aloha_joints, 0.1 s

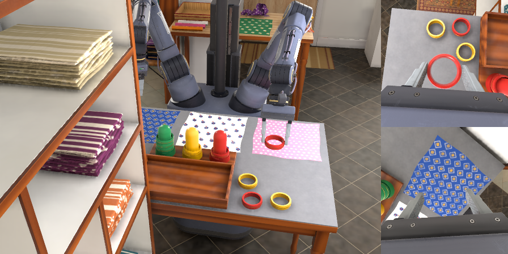R joints -28 -7 -21 110 -30 76 63, 348 -295 182, 9 -11 -99, -77 -64 0, 84. L joints 2 18 2 95 -29 40 12, 562 273 144, 49 0 -87, 0 -100 0, 67. Torso joints 399. Base. Camera 1716 233 940, -82 -18 -55, -20 98 -2
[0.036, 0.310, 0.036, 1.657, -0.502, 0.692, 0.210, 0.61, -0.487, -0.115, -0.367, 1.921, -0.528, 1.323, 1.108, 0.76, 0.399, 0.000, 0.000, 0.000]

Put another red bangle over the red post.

[-0.032, 0.269, 0.068, 1.705, -0.514, 0.719, 0.235, 0.52, -0.487, -0.115, -0.367, 1.922, -0.528, 1.322, 1.108, 0.76, 0.399, 0.000, 0.000, 0.000]
